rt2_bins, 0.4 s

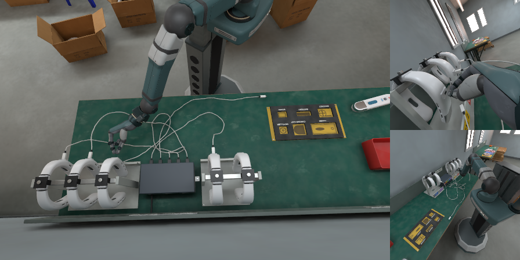R -44 -778 178, 44 -84 -33, -87 -48 7, 0, tips 14 41 124, 16 54 126, 6 44 74. Base. Camera 361 -732 989, -21 25 -94, 82 57 -3

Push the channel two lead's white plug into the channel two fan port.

0 122 136 127 134 121 124 255 129 133 126 129 124 126 128 128 126 128 128 128
